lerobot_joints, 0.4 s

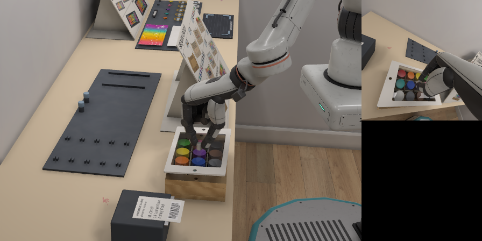R joints -45 27 104 -68 64 96, 569 303 101, 4 -3 -100, 80 -60 5, 0, tips 22 52 176, 22 82 178, 9 64 89, -15 61 80, -31 60 72. Torso joints 524. Base. Camera 801 1549 859, -13 -86 -49, -99 13 2
{"j1.pos": -44.5, "j2.pos": 26.6, "j3.pos": 104.0, "j4.pos": -68.1, "j5.pos": 64.4, "j6.pos": 95.9, "grip.pos": 0, "thumb_x.pos": 22.4, "thumb_y.pos": 52.5, "thumb_z.pos": 176.3, "index_x.pos": 22.4, "index_y.pos": 82.0, "index_z.pos": 178.3, "middle_x.pos": 9.2, "middle_y.pos": 64.1, "middle_z.pos": 89.1, "ring_x.pos": -14.6, "ring_y.pos": 61.0, "ring_z.pos": 79.7, "little_x.pos": -31.3, "little_y.pos": 59.7, "little_z.pos": 72.3, "t1.pos": 523.5, "forward.pos": 0.0, "left.pos": 0.0, "turn_left.pos": 0.0}

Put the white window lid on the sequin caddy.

{"j1.pos": -44.3, "j2.pos": 26.4, "j3.pos": 104.2, "j4.pos": -68.0, "j5.pos": 64.2, "j6.pos": 95.8, "grip.pos": 0, "thumb_x.pos": 23.7, "thumb_y.pos": 65.7, "thumb_z.pos": 172.2, "index_x.pos": 24.5, "index_y.pos": 68.4, "index_z.pos": 173.3, "middle_x.pos": 9.2, "middle_y.pos": 64.0, "middle_z.pos": 88.9, "ring_x.pos": -14.5, "ring_y.pos": 60.9, "ring_z.pos": 79.7, "little_x.pos": -30.5, "little_y.pos": 59.3, "little_z.pos": 72.5, "t1.pos": 523.5, "forward.pos": 0.0, "left.pos": -0.1, "turn_left.pos": 0.0}
